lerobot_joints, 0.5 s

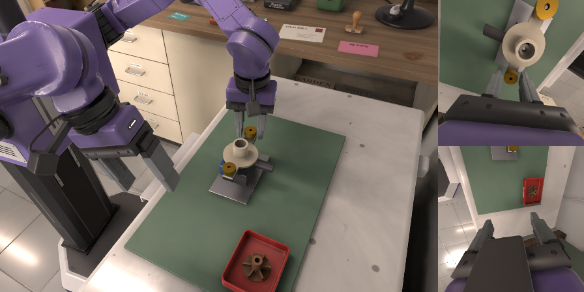R joints 155 52 52 113 86 95 110, 478 -221 207, 34 2 -94, 94 2 34, 80. L joints 119 12 64 70 92 102 -65, 565 44 98, 0 0 -100, -99 -12 0, 36. Torso joints 629. Camera 704 -459 582, -28 64 -71, 94 35 -5
{"right_j1.pos": 154.6, "right_j2.pos": 52.3, "right_j3.pos": 52.2, "right_j4.pos": 112.9, "right_j5.pos": 85.8, "right_j6.pos": 95.1, "right_j7.pos": 109.8, "right_grip.pos": 85, "left_j1.pos": 119.3, "left_j2.pos": 12.1, "left_j3.pos": 64.3, "left_j4.pos": 69.6, "left_j5.pos": 91.9, "left_j6.pos": 101.7, "left_j7.pos": -65.2, "left_grip.pos": 38, "t1.pos": 628.7}

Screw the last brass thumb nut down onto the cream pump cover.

{"right_j1.pos": 154.6, "right_j2.pos": 52.3, "right_j3.pos": 52.2, "right_j4.pos": 112.9, "right_j5.pos": 85.8, "right_j6.pos": 95.1, "right_j7.pos": 109.8, "right_grip.pos": 85, "left_j1.pos": 119.2, "left_j2.pos": 12.4, "left_j3.pos": 64.4, "left_j4.pos": 69.8, "left_j5.pos": 92.0, "left_j6.pos": 101.5, "left_j7.pos": 2.8, "left_grip.pos": 38, "t1.pos": 628.7}
